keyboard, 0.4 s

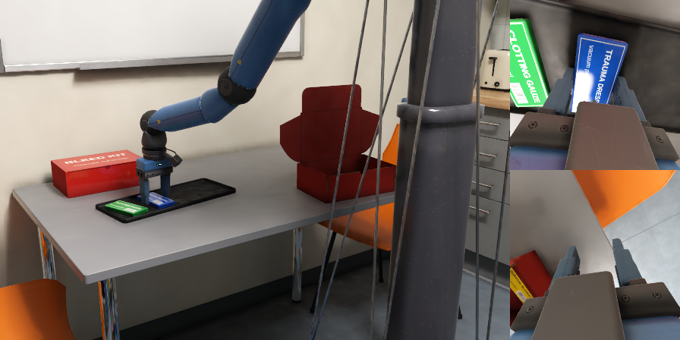R 531 389 1849, -7 97 25, 97 0 26, 50. L -296 513 1537, -4 100 5, 73 -1 68, 58. Base. Camera 1265, 0 27 96, 100 0 0

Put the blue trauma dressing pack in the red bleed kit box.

L> r21 x7
